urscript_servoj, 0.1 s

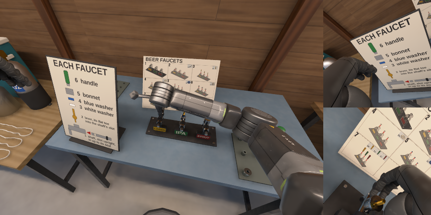R joints 62 24 -69 98 29 -95 77, 521 -80 127, 0 0 -100, 97 -26 0, 19, tips 10 29 123, 24 62 124, 4 64 124, -10 43 56, -22 42 51. L joints 88 61 -36 128 86 -115 57, 341 271 423, 0 0 -100, -100 0 0, 96, tips 15 12 123, 21 -106 124, 4 -106 125, -13 -107 122, -28 -104 102. Torso joints 386. Base. Head -9 45. Camera 71 -10 620, 69 -12 -71, -16 -99 0
servoj([1.0859, 0.4158, -1.2064, 1.7176, 0.5097, -1.6520, 1.3496]) # right
rq_move(205) # right
set_thumb([0.010, 0.029, 0.123]) # right
set_index([0.024, 0.062, 0.124]) # right
set_middle([0.004, 0.064, 0.124]) # right
set_ring([-0.010, 0.043, 0.056]) # right
set_little([-0.022, 0.042, 0.051]) # right
servoj([1.5373, 1.0619, -0.6339, 2.2256, 1.5050, -2.0087, 1.0004]) # left
rq_move(0) # left
set_thumb([0.015, 0.012, 0.123]) # left
set_index([0.021, -0.106, 0.124]) # left
set_middle([0.004, -0.106, 0.125]) # left
set_ring([-0.013, -0.107, 0.122]) # left
set_little([-0.028, -0.104, 0.102]) # left
set_torso([0.386])
set_base([0.000, 0.000, 0.0000])
set_head([-0.1634, 0.7938])

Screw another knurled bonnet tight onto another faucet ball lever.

servoj([1.0890, 0.4169, -1.2043, 1.7107, 0.5061, -1.6578, 1.3519]) # right
rq_move(211) # right
set_thumb([0.009, 0.029, 0.123]) # right
set_middle([0.005, 0.065, 0.124]) # right
set_ring([-0.010, 0.042, 0.056]) # right
set_little([-0.021, 0.042, 0.051]) # right
set_base([0.000, 0.000, 0.0002])
